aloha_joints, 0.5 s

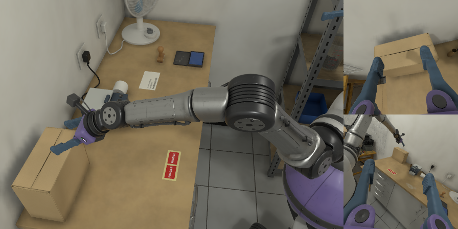R joints 59 37 0 140 -74 69 14, 282 -114 428, 18 98 -7, 98 -18 4, 100. L joints -13 144 -36 84 -61 12 44, 480 764 283, 58 58 -57, 71 -71 1, 77. Torso joints 180. Camera -149 852 965, 56 -40 -72, -58 -81 1
[-0.226, 2.511, -0.625, 1.474, -1.063, 0.205, 0.767, 0.77, 1.025, 0.654, -0.006, 2.438, -1.293, 1.198, 0.245, 1.00, 0.180]

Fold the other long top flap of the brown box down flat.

[-0.140, 2.542, -0.642, 1.556, -1.169, 0.236, 0.851, 0.80, 1.023, 0.654, -0.006, 2.439, -1.294, 1.198, 0.245, 1.00, 0.180]
